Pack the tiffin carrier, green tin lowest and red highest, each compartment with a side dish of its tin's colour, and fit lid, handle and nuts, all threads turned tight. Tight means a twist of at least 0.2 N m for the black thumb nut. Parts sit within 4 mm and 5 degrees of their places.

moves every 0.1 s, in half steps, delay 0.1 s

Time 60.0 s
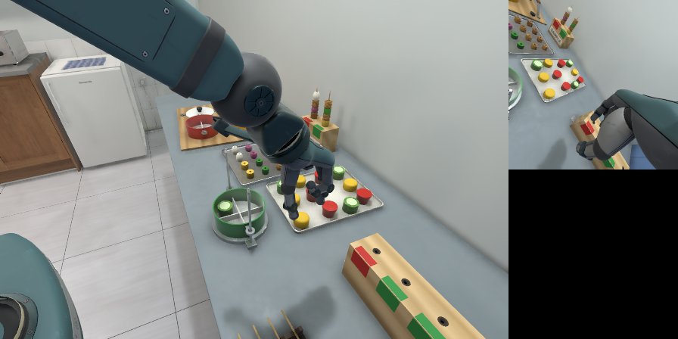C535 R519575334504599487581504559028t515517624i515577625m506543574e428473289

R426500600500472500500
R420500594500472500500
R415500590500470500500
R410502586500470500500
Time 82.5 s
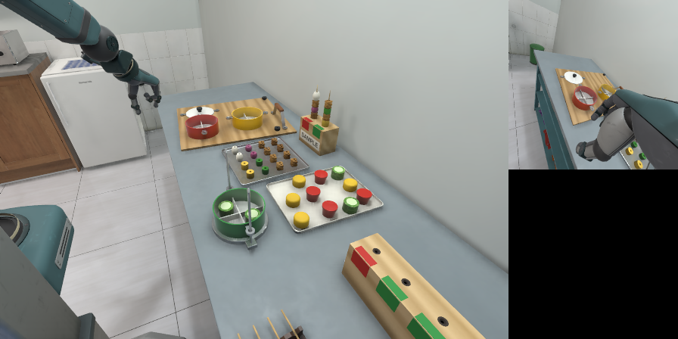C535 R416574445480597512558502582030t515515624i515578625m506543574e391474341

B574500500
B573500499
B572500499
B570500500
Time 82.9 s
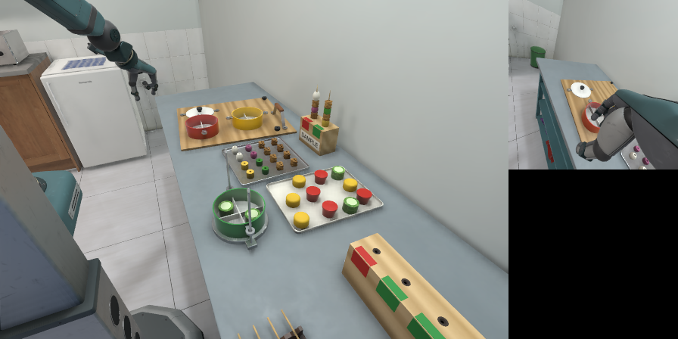C535 R405575474480597512558502582030t515515624i515578625m506543574e380474369

B568500500
B563500500
B557500500
B550500500
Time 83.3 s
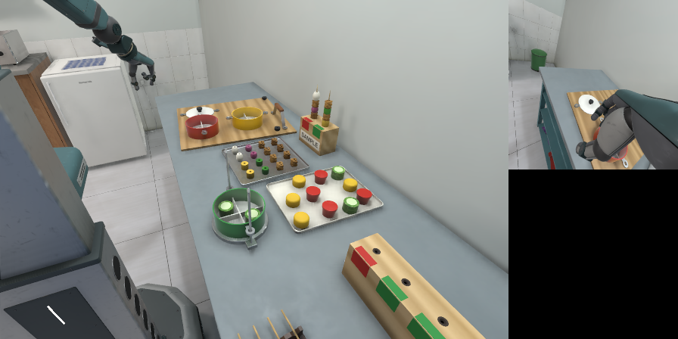C535 R395575500480597512558502582030t515515624i515578625m506543574e370474396

B543500500
B536500500
B527500500
B518500500
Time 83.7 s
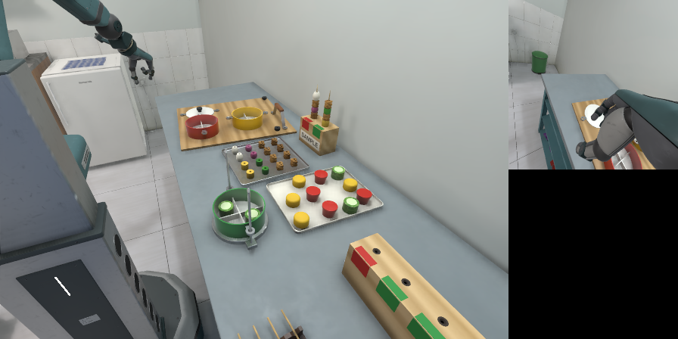C535 R390575515480597512558502582030t515515624i515578625m506543574e364474413

B509500500
B503500497
B499500491
B499500481
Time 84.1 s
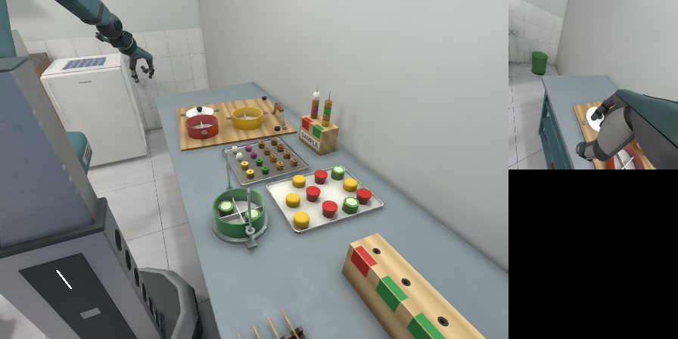C535 R388575519480597512558502581030t515515624i515578625m506543574e362474418

B500500472
R502500501 B501500463
B500500456
B500500448
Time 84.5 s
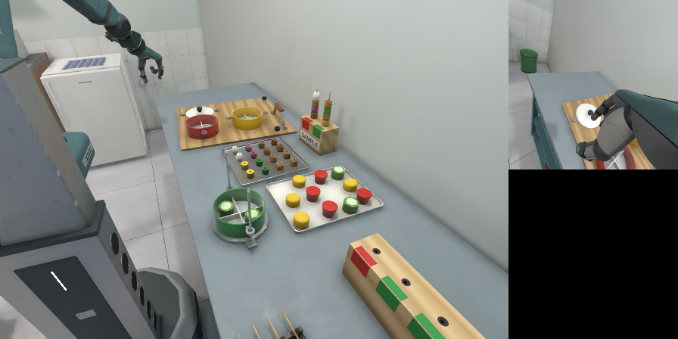C535 R398575517481597513564502577030t515515624i515578625m506543574e364474418

B500500441
B500500435
R502500501 B500500429
B500500425
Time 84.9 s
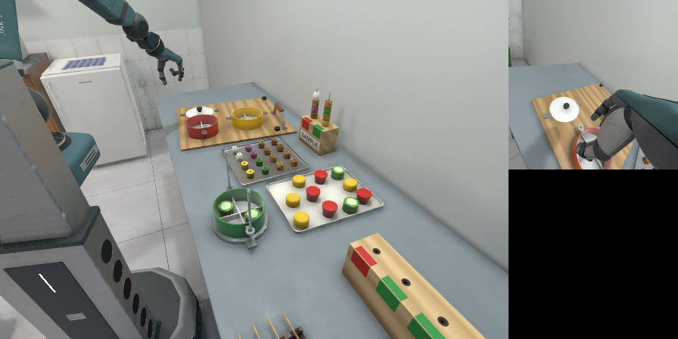C535 R423575507484597517577502563030t515515624i515578625m506543574e370474416

B500500421
B500500417
R501500498 B500500415
B500500414
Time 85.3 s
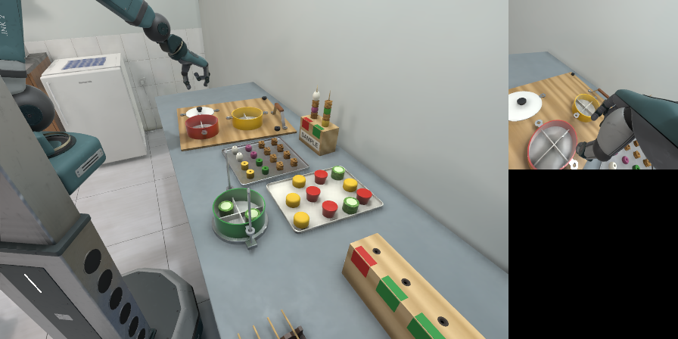C535 R450574489489597520590502544030t515515624i515578625m506543574e377474414

B500500414
B500500415
B500500417
B500500419
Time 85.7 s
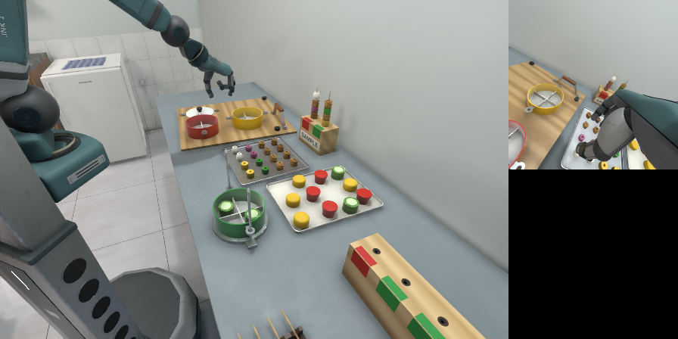C535 R473574464494597522598502520030t515515624i515578625m506543574e384474409

B500500422
B500500427
B500500433
R500500500 B500500440
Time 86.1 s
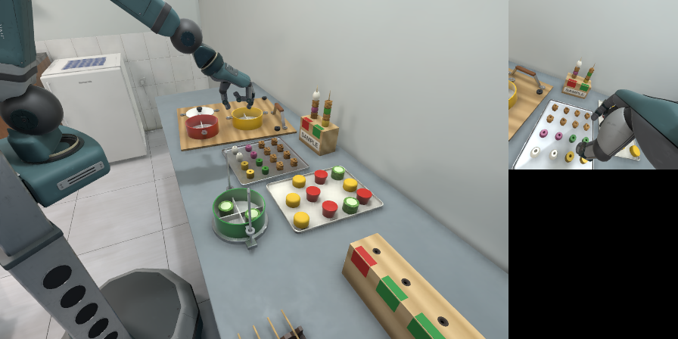C535 R488574437499597523600502498030t515515624i515578625m506543574e389474403

B500500447
B500500454
R500500500 B500500461
B500500470
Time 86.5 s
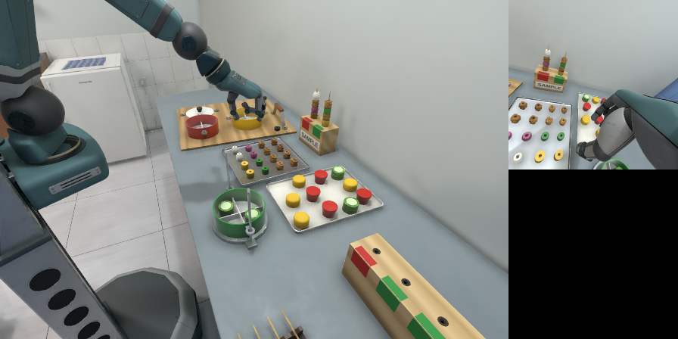C535 R494575418502597523599502483030t515515624i515578625m506543574e391474398

B500500479
R499500502 B500500488
hold
hold
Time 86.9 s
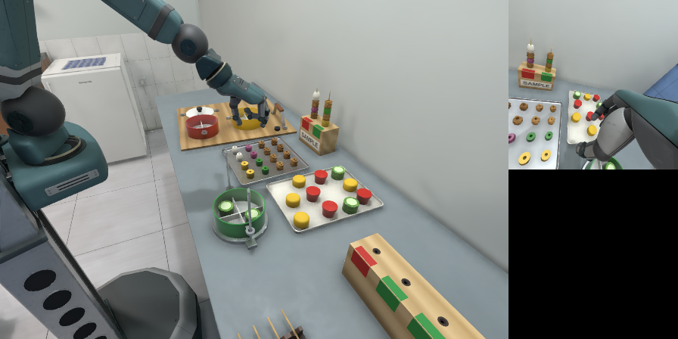C535 R496575411503597523597502478030t515515624i515578625m506543574e392474396

hold
R513508494500502500500 B500500500
R530518488500504500500
R555536478500506500500
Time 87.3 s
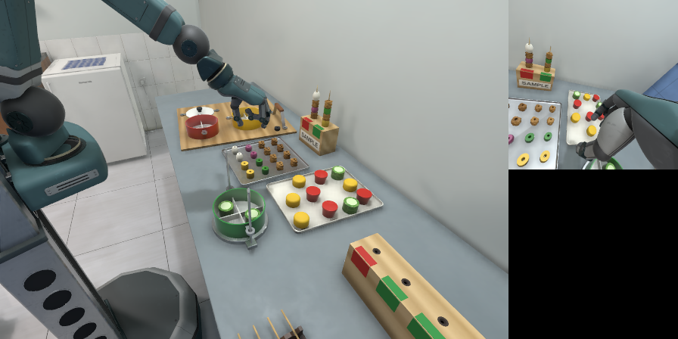C535 R497576410504597523597502477030t515515624i515578625m506543574e393474396

R574546468500508500500
R586554464500508500500
R589556461500508500500
R589556461501508498500
